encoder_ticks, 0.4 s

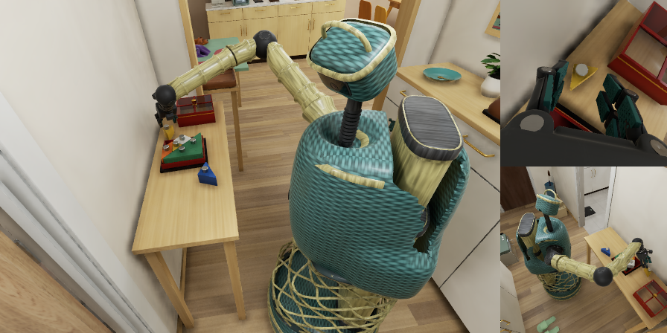R joints 126 38 53 100 76 78 100, 870 -283 127, 47 -41 -78, -66 -75 0, 56. Torso joints 444. Base. Camera 104 673 775, 26 -72 -65, -95 -30 -5
3479,2479,2653,3181,2918,2934,3189,56,444,0,0,2048

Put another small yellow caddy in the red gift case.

3457,2445,2645,3101,2934,2960,3228,56,444,0,0,2048
